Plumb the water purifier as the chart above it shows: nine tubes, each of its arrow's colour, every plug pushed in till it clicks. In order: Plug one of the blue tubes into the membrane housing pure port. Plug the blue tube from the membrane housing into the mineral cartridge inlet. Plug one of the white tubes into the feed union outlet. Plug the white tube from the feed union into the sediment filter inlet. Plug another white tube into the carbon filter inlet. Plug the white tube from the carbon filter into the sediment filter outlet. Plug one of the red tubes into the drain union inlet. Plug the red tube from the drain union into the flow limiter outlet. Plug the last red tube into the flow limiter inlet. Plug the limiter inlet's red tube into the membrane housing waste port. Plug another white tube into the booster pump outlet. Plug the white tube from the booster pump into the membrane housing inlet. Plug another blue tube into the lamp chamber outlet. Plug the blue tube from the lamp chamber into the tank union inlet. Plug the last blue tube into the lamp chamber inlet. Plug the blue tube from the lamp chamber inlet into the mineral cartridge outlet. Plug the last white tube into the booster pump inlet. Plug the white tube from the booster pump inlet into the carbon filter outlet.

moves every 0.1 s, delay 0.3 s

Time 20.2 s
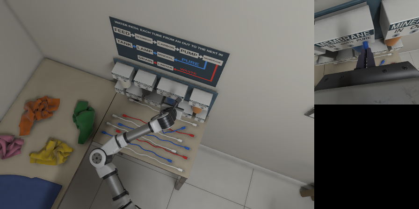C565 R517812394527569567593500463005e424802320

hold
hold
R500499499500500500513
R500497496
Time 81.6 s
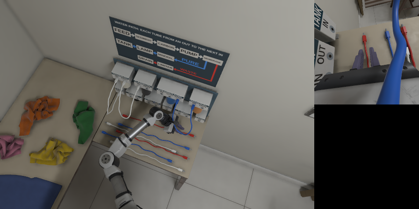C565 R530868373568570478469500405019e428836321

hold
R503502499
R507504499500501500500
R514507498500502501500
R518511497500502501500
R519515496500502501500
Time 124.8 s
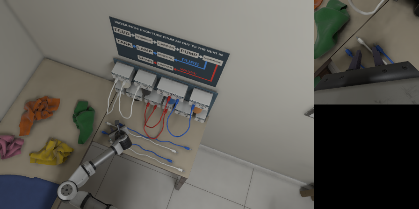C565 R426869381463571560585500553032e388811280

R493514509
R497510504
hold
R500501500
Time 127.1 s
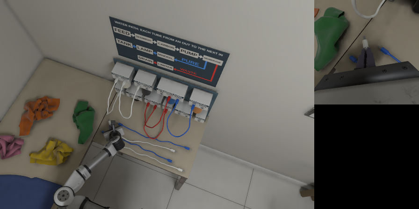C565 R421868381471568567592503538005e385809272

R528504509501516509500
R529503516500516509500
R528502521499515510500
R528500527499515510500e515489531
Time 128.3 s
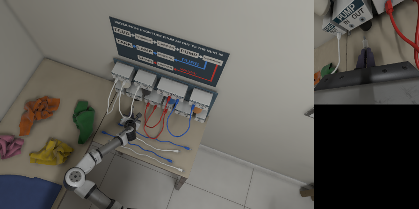C565 R453862405496564576587540472005e401792296

R501499502
hold
hold
hold
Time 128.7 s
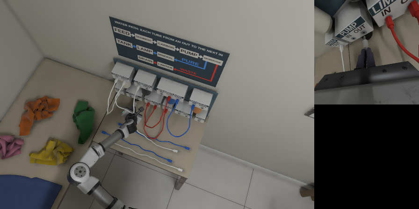C565 R455860410499565576585541466005e403791298

R500501503499499500500
R501502506499499501500
R503502507
R504501508
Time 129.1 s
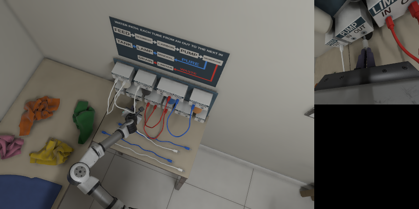C565 R455860410499565576585541467005e403791298

R503500509
R504501510
R505501510
R506500512
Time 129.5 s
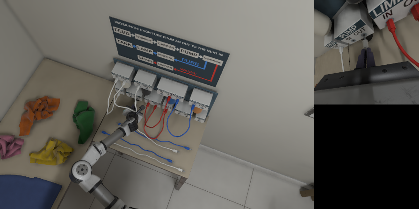C565 R456860413498565576585541467005e405792301

R507500514
R507499516
R506501514
R505501513
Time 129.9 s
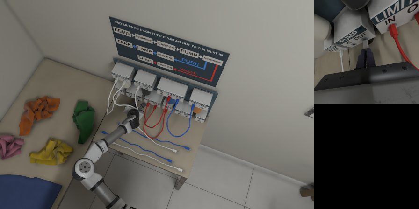C565 R457861416497566575585541467005e407793304

hold
hold
R502502505
R499502499502501499515
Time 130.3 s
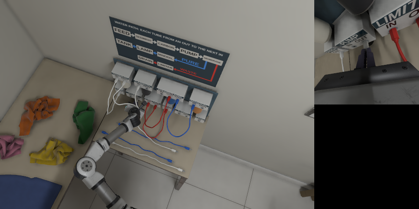C565 R458860418496567574585541467005e409793305

R498502498e496499496
hold
R500501501
hold
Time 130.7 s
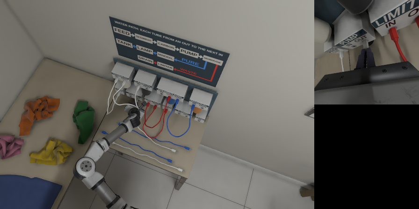C565 R458860417497566575585541467005e408793304

hold
R500499499500501500507
R500499495
R500499488499502500500
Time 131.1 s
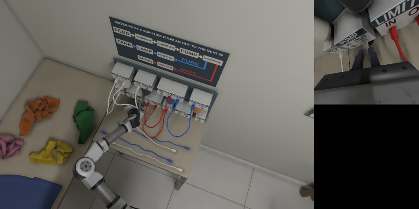C565 R457861417497565576585541467020e408793304

R498504478497503500500
R494510468494504500500e483500480
R491514458492506499500e476504472
R489515451491508497500e475501466
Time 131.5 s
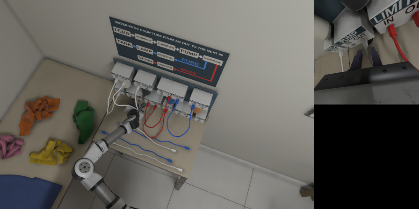C565 R457860415499566575585541466027e406792302

R490510448490510496500e473502460
R494503447490513495500e476498457
R499494450491515494500e482491458
R503487453492516494500e487489460
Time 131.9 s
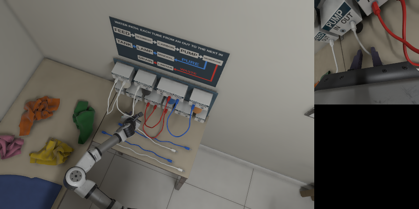C565 R453866395507574567581534453027e395792287

R508484457493516493500e487499464
R513482461494517493500e487511470
R518481465495518493500
R521481468496519493500
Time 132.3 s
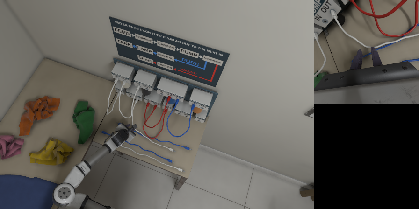C565 R453863376524580556573523436027e389790273

R525483471496519492500
R529485474496519493500
R533490477497518493500
R536495480498518493500
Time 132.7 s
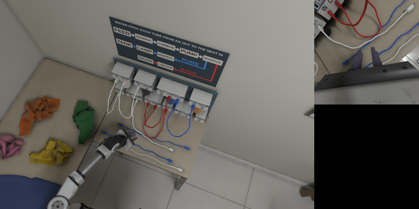C565 R460856361544580541556512418027e384796262

R540503483498518494500
R544511487498518494500
R546520491499517495500
R544527495499515496500
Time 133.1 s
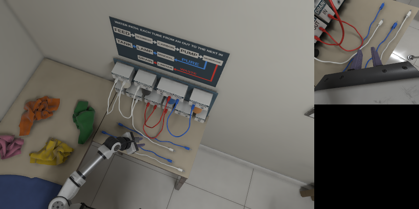C565 R473851351561576524533504406027e383805265

R537529499499511498500
R529527501500508499500
R518520502500505499500
R511512502500503500500
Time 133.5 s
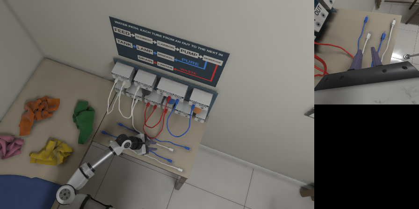C565 R494860347570571505507500400027e389818283

R505505501
R501502500
hold
hold
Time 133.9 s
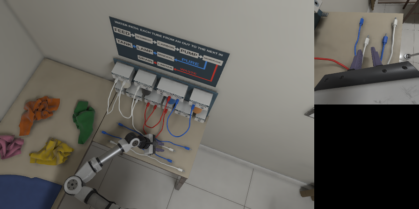C565 R501868348571571499499500400027e392822289

hold
R504503502
R508507504500501499500
R513514505500503499500
R516519505500504500500
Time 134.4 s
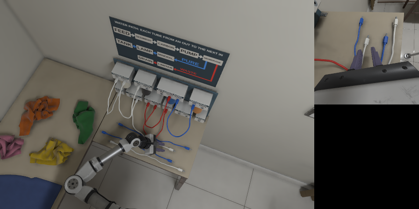C565 R501868348571571500500500400027e392822289

R513518504
R507513502
R502507500
hold
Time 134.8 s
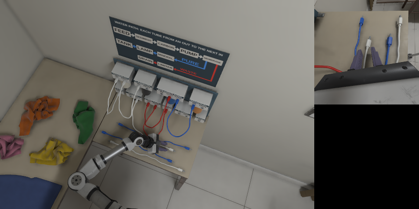C565 R506873350571570497496500400027e395825294

hold
R500501500500500500474
hold
hold
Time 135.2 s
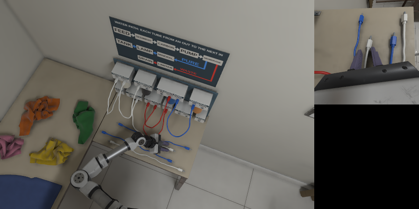C565 R508877350571570497496500400027e396827295

hold
hold
hold
hold
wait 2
